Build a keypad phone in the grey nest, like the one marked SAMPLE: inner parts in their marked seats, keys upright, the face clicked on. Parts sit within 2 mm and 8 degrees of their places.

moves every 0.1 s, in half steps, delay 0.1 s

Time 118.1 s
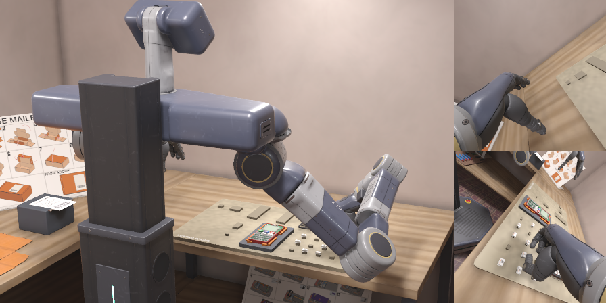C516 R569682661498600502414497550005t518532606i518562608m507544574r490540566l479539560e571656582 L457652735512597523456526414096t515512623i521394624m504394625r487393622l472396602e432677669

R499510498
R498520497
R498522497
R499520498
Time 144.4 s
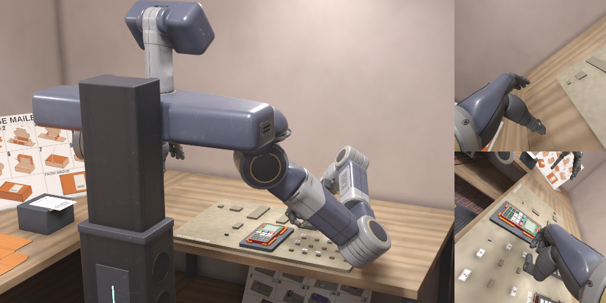C516 R550682684496600502414496551005t517532607i518562608m507543574r490541566l478539559e572656600 L457651735512597523456526414096t515512623i521394624m504394625r487393622l472396602e432677669

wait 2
R499510498
R499520498
R499524498
R499522498
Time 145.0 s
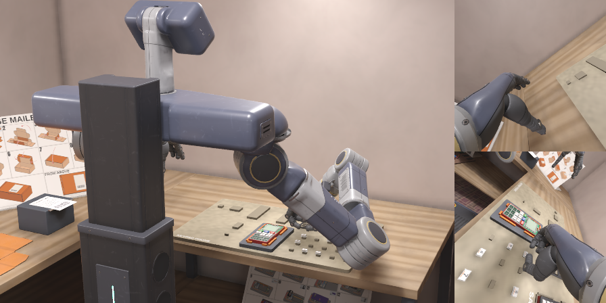C516 R549685684496600502414495551005t517532607i518562608m507543574r490541566l478539559e571658599 L457652735512597523456526414096t515512623i521394624m504394625r487393622l472396602e432677669

R499514498
R497508500
hold
hold
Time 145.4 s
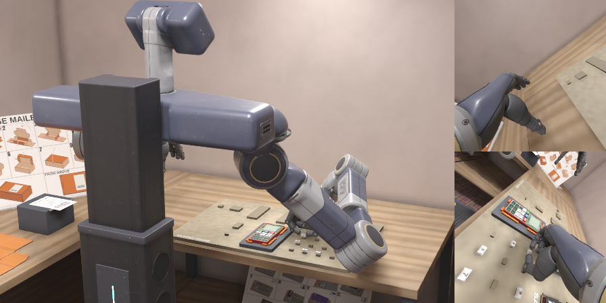C516 R549688684496600502414496551005t517532607i518562608m507543574r490541566l478539559e570659599 L457652735512597523456526414096t515512623i521394624m504394625r487393622l472396602e432677669

Rt500504500i501495500
Rt500505500
Ri501494500
Rt500498499i500499499
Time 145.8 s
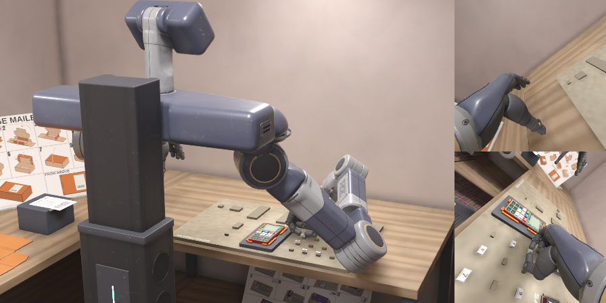C516 R549688684496600502414496551001t517535607i518559609m507543574r490541566l478539559e570659599 L457652735512597523456526414096t515512623i521394624m504394625r487393622l472396602e432677669

Rt500500498i500497498m500500499r500500498l501500499
Rm500500498r500500497l501500498
Rm500500497
Rr499500497l500500498
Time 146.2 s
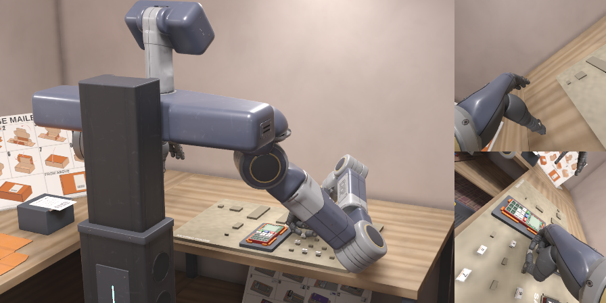C516 R549688684496600502414496551001t517534606i518558608m507543572r491541564l479540557e570659599 L457652735512597523456526414096t515512623i521394624m504394625r487393622l472396602e432677669

Rm500501498
hold
Rl500500499
R499498498
R499490498
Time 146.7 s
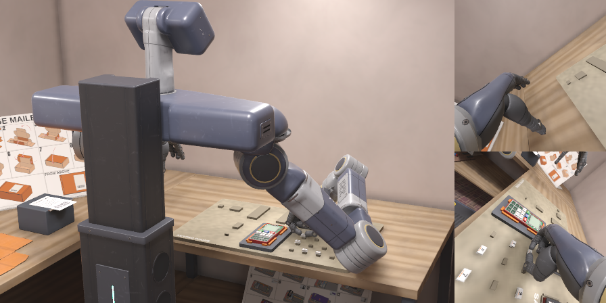C516 R549688684496600502414496551002t517534606i518558608m507544570r490540562l478540556e570659599 L457652735512597523456526414096t515512623i521394624m504394625r487393622l472396602e432677669

R496482498
R486470498500500497500
R469460495499500496500
R438470494500500490500
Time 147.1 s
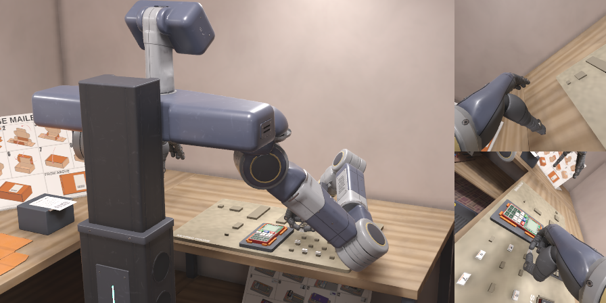C516 R546682683498600502414497551002t517534606i518558608m507544570r490540562l478540556e571657600 L457652735512597523456526414096t515512623i521394624m504394625r487393622l472396602e432677669

R408486491500500483500e498500514
R394494489500500480500e497500522
R397498489501500482500e494502532
R418502491500500487500e494502532
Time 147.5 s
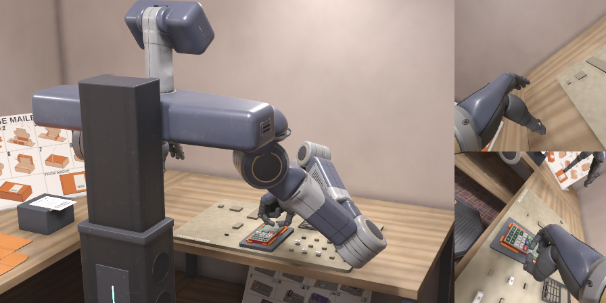C516 R526680681512599502414509551002t517534606i518558608m507544570r490540562l478540556e571658605 L457652735512597523456526414096t515512623i521394624m504394625r487393622l472396602e432677669

R445504493501500492500
R472506496501500494500
R488506497
hold
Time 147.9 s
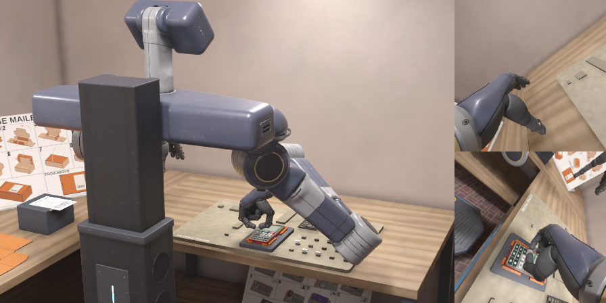C516 R518682681517599503415513551002t517534606i518558608m507544570r490540562l478540556e570658608 L457652735512597523456526414096t515512623i521394624m504394625r487393622l472396602e432677669

R496500498
hold
hold
hold
R502508499491502504500
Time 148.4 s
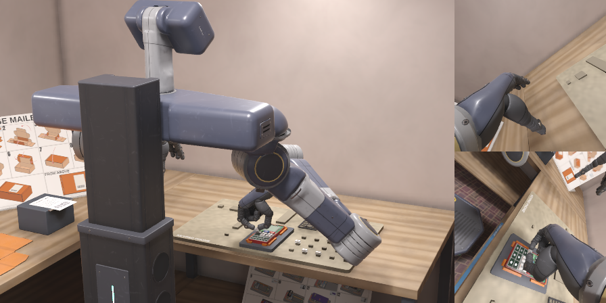C516 R518682681516599503415513551002t517534606i518558608m507544570r490540562l478540556e569658608 L457652735512597523456526414096t515512623i521394624m504394625r487393622l472396602e432677669

R502516499486502508500
R500514500489500506500
R499508498
R496504495
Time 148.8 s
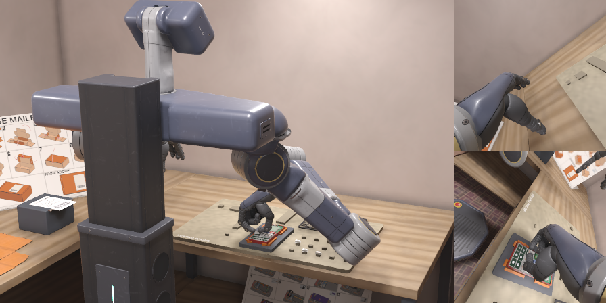C516 R518684681513599495415513550002t517534606i518558608m507544570r490540562l478540556e569658610 L457652735512597523456526414096t515512623i521394624m504394625r487393622l472396602e432677669

R494500495
Rt500501500i500499500
Rt500499500i500501500
R499500498t500497500i500502500
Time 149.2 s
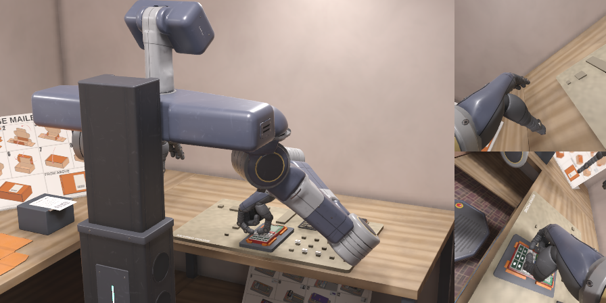C516 R517685680513599495415513550002t517534606i518558608m507544570r490540562l478540556e569659609 L457652735512597523456526414096t515512623i521394624m504394625r487393622l472396602e432677669

hold
Rt500499500i499503500m500500502r500500502l500500502
Rt500501500
Rm500499503l501499502
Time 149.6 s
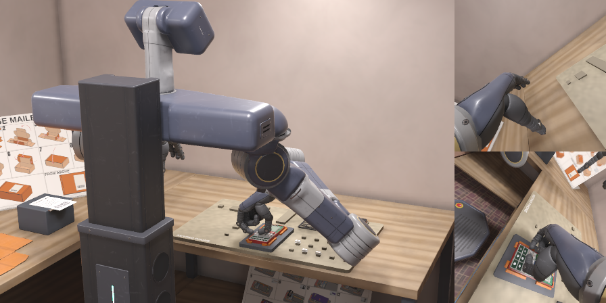C516 R517685680513599495415513550005t517531606i518560608m507544571r490540563l478540557e569659609 L457652735512597523456526414096t515512623i521394624m504394625r487393622l472396602e432677669

Rm500500502r500500502l500500502
Rr500500502
Rm499500501l500500501
R499498498l501500501
R499490498m500500501
R504480499m500500501
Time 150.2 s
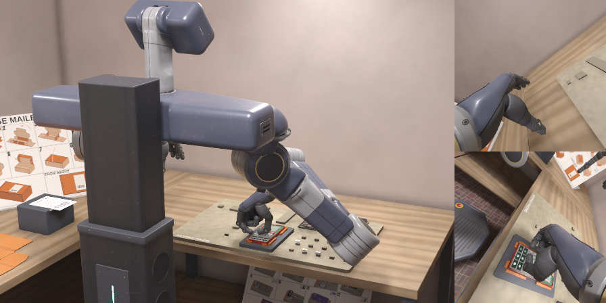C516 R517685680513599495415513550005t517532606i518561608m506543574r490540566l479539559e569658610 L457652735512597523456526414096t515512623i521394624m504394625r487393622l472396602e432677669

R531478495502500503500
R561480492503500508500
R586488488504500509500
R602496487504500509500
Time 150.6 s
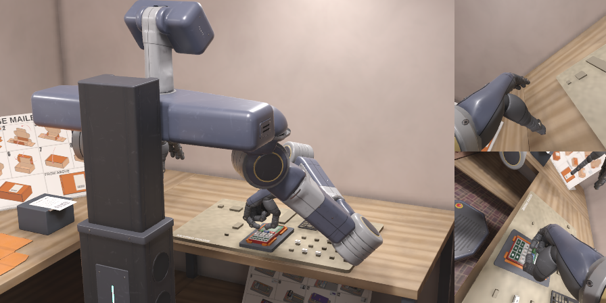C516 R527680679509600497414509551005t517532606i518562608m506543574r490540566l479539560e571658603 L457652735512597523456526414096t515512623i521394624m504394625r487393622l472396602e432677669

R608500487504500509500e511490454
R608500487504500509500e514486465
R605500487504500509500e512486476
R599500489504500509500e512484486
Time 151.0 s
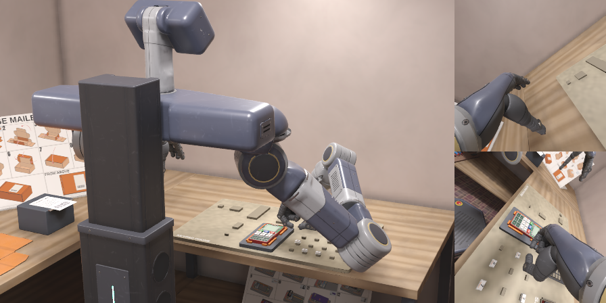C516 R550680677501600500414501551005t517532606i518562608m506543574r490540566l479539560e573656594 L457652735512597523456526414096t515512623i521394624m504394625r487393622l472396602e432677669

R577502490502500506500
R552504494501500504500
R526506495
R509506498
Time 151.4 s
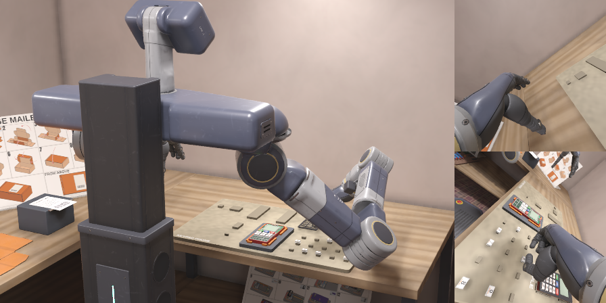C516 R565681675496600502414495551005t517532606i518562608m506543574r490540566l479539560e574654593 L457652735512597523456526414096t515512623i521394624m504394625r487393622l472396602e432677669

hold
hold
hold
hold
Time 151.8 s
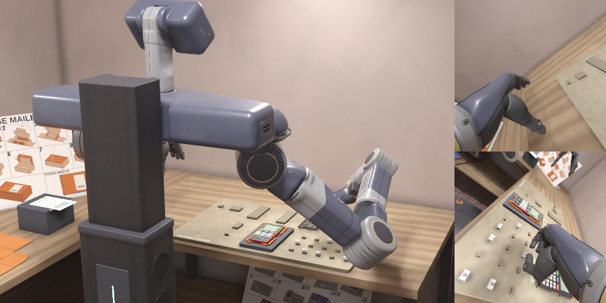C516 R566682675496600502414496551005t517532606i518562608m506543574r490540566l479539560e574654593 L457652735512597523456526414096t515512623i521394624m504394625r487393622l472396602e432677669

hold
R499510498
R499522498
R497524500
R497520500
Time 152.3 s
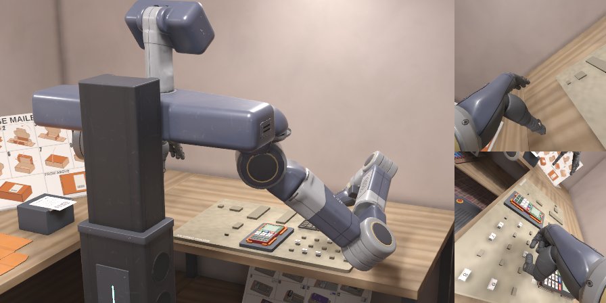C516 R566685675496600502414496551005t517532606i518562608m506543574r490540566l479539560e573655593 L457652735512597523456526414096t515512623i521394624m504394625r487393622l472396602e432677669

R499514498
R499508498
hold
hold
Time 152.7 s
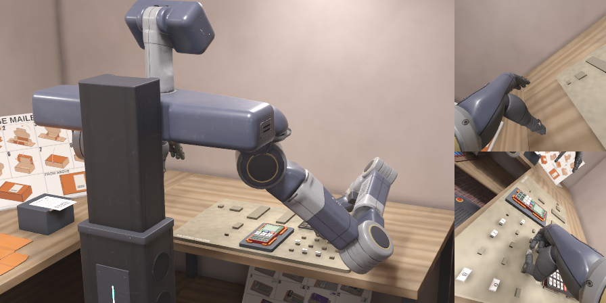C516 R566688675496600502414496551005t517532606i518562608m506543574r490540566l479539560e572656593 L457652735512597523456526414096t515512623i521394624m504394625r487393622l472396602e432677669

Rt500504500i501495499
Rt500505500i501495500
Ri501495500
Rt500498500i500499500
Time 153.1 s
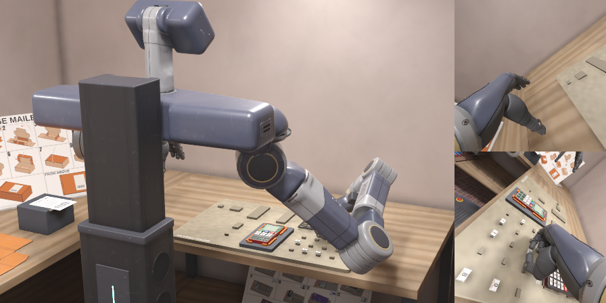C516 R566688675496600502414496551001t517535607i519559609m506543574r490540566l479539560e572656593 L457652735512597523456526414096t515512623i521394624m504394625r487393622l472396602e432677669

Rt500500499i500498498m500500499r500500499l500500499
R499500498m500500497r500500498l500500498
Ri500498499r500500497l500500497
Rm500500497
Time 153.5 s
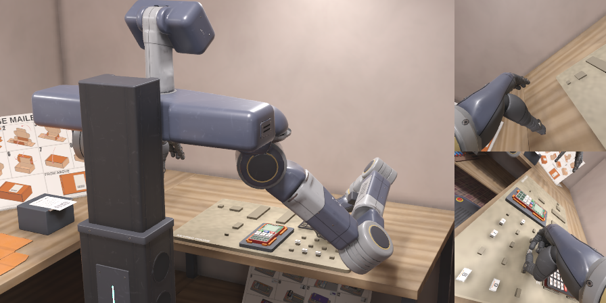C516 R566688675496600502414496551001t517534606i518558608m506543572r490540564l478539558e572656593 L457652735512597523456526414096t515512623i521394624m504394625r487393622l472396602e432677669

Rm500500498r500501498
Rt501502499m500500498
hold
R499498498
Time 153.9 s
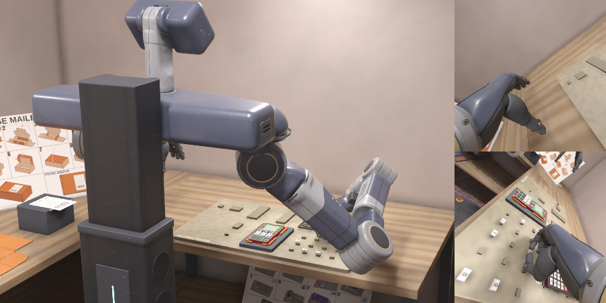C516 R566688675496600502414496551001t518534606i518558608m506543570r490541562l478539556e572656593 L457652735512597523456526414096t515512623i521394624m504394625r487393622l472396602e432677669

R499492498
R496482498
R486468498502498499500
R472460499500498497500
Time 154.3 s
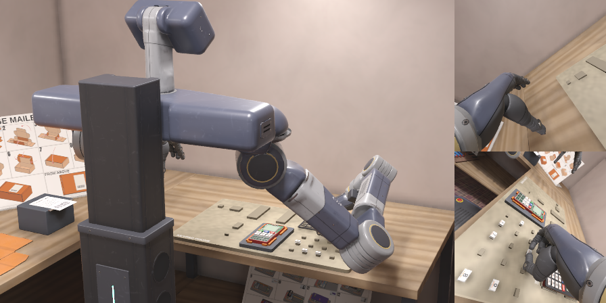C516 R565684675496600502414496550001t518534606i518558608m506543569r490541562l478539556e573656593 L457652735512597523456526414096t515512623i521394624m504394625r487393622l472396602e432677669

R442470498500500493500e502500499
R412484498500502487500e492510496
R395494496501502484500e486518501
R392498495502500486500e486516511
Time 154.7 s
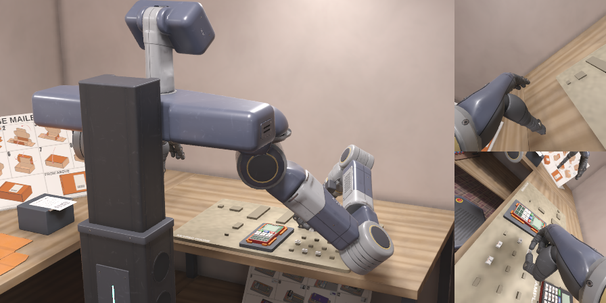C516 R548680675505600502414503551001t518534606i518558608m506543569r490541562l478539556e571657593 L457651735512597523456526414096t515512623i521394624m504394625r487393622l472396602e432677669

R393500497500500487500
R400500497500500487500
R423500497500500490500
R448502496501500494500
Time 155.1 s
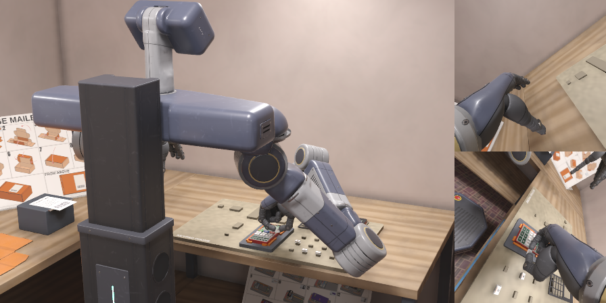C516 R528680674515599503415512551001t518534606i518558608m506543569r490541562l478539556e569660598 L457652735512597523456526414096t515512623i521394624m504394625r487393622l472396602e432677670

R472506499500500497500
R489506498
R496504498
hold
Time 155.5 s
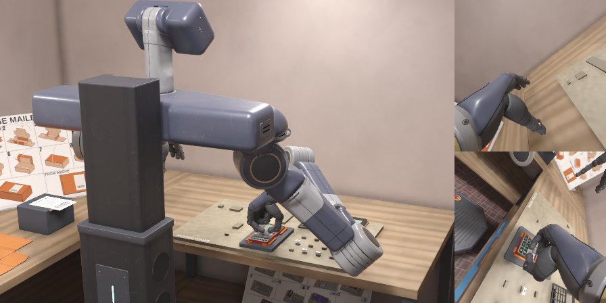C516 R524682674516599503415513551001t518534606i518558608m506543569r490541562l478539556e568661599 L457652735512597523456526414096t515512623i521394624m504394625r487393622l472396602e432677669

hold
R499498498
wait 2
R499508498498494501500
R499516498497490502500
R499514498
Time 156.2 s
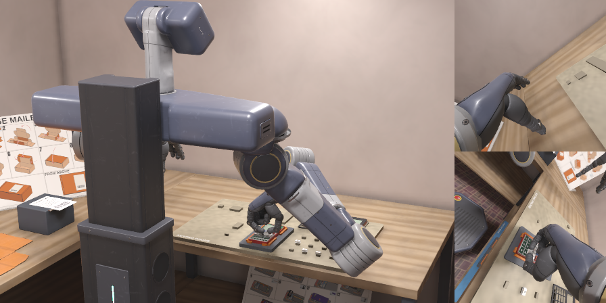C516 R524683674515599502413512548001t518534606i518558608m506543569r490541562l478539556e568661599 L457652735512597523456526414096t515512623i521394624m504394625r487393622l472396602e432677669

R499508498500498500500
R496504498
R495502496t499501499
R495500496t500501500i500499500
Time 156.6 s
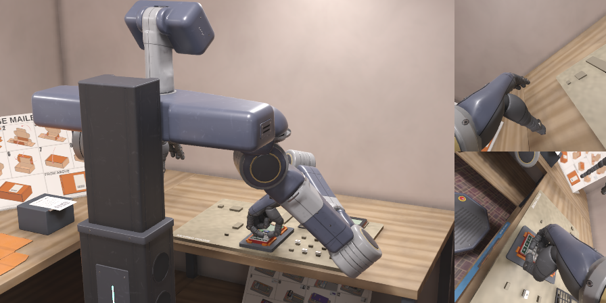C516 R524685674515599502412512546001t518534606i518558608m506543569r490541562l478539556e567661599 L457652735512597523456526414096t515512623i521394624m504394625r487393622l472396602e432677669

Rt500499500i500501500
Rt501497500i500502500
Ri500503500
Rt500499500i499503500m500500502r500500502l500500501
